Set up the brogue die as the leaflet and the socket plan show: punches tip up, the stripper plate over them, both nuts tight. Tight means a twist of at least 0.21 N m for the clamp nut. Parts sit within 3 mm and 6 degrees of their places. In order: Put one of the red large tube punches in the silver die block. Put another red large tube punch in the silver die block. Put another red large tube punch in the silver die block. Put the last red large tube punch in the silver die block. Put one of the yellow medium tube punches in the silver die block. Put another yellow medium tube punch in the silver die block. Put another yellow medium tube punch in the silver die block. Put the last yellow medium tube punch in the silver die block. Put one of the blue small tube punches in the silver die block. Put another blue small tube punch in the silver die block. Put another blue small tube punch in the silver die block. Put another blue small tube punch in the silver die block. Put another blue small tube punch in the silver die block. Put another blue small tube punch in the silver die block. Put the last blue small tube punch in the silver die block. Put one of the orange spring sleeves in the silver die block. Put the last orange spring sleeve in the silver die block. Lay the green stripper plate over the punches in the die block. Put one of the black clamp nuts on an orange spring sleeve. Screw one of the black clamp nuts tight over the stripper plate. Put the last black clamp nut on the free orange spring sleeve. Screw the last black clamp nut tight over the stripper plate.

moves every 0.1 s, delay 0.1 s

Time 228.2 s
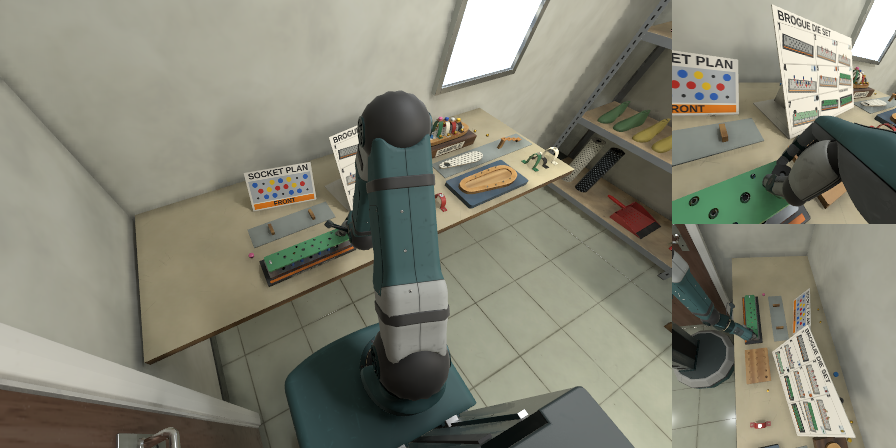C552 R507687392458588520542500591008t521531623i515563625m506545563e523556338 E477552

R507501494503507507500
R507501494502505504500
hold
R506501494499501500500
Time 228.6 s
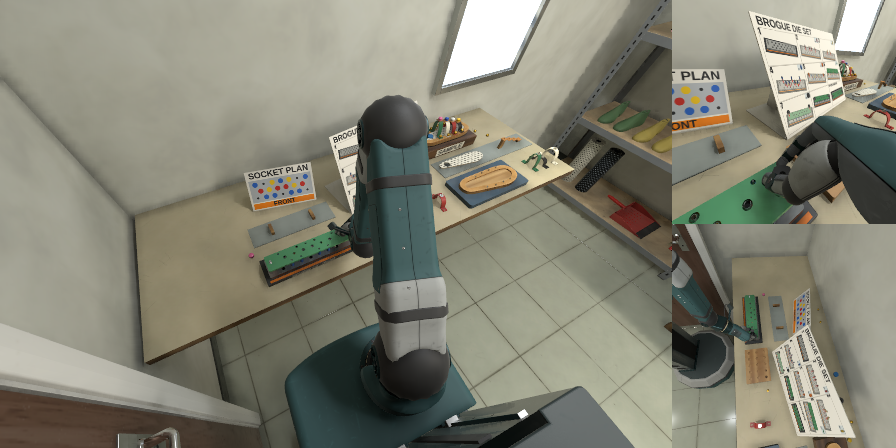C552 R508687392451582530551500586007t522531623i515562625m506545562e523558340 E477552

hold
R501499500500500500500
hold
hold
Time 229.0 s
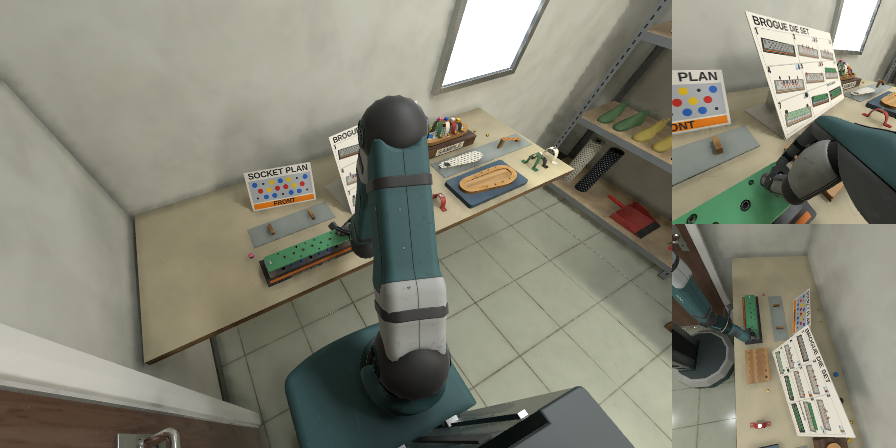C552 R508687392450582530552500585008t523530623i515561625m506545562e523558340 E477552

R502500498
R501500500500500500500
hold
Rt496518494i503482493
hold
